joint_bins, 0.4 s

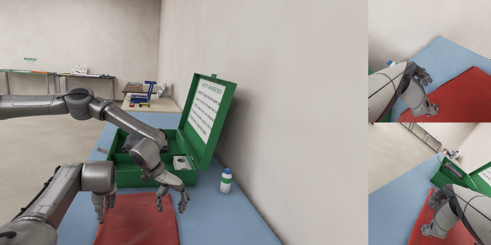R joints 70 51 -72 119 81 -48 0, 554 -19 53, 0 3 -100, 14 99 3, 49, tips 13 18 134, 25 84 135, 7 83 135, -11 84 132. L joints 98 21 -105 51 -90 46 -130, 785 -46 52, -3 1 -100, -99 12 3, 57, tips 13 -14 134, 25 -87 135, 7 -87 135, -11 -88 131. Torso joints 626. Base. Camera 584 -687 557, 32 91 -26, 95 -31 8

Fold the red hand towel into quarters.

122 124 125 125 120 131 128 122 128 128 128 128 128 128 128 128 128 128 128 128 123 124 126 124 125 124 130 140 128 128 128 128 128 128 128 128 128 128 128 128 128 128 128 128
